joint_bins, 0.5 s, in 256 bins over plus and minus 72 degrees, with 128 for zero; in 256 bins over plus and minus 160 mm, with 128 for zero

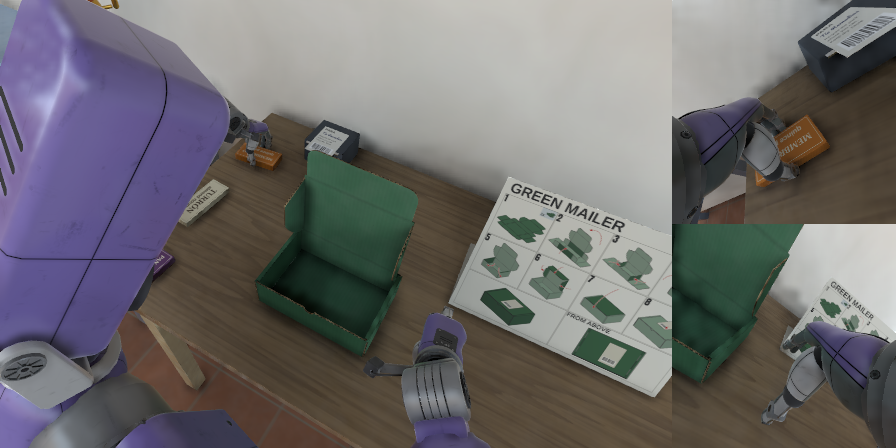R joints 53 74 -24 131 50 -59 38, 486 -251 116, 17 4 -98, 95 25 17, 96, tips 15 -12 123, 24 103 125, 6 106 125, -10 40 66. L joints 89 41 -45 52 44 -57 23, 692 421 17, 0 0 -100, -95 -31 0, 52, tips 15 -14 124, 23 -81 125, 5 -81 125, -10 -42 56. Torso joints 354. Base. Camera 143 -287 788, 51 38 -77, 66 -75 6

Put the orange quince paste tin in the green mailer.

128 128 128 128 128 128 128 255 128 128 128 128 128 128 128 128 128 128 128 128 133 132 125 134 131 122 130 99 128 128 128 128 128 128 128 128 128 128 128 128 128 128 128 128
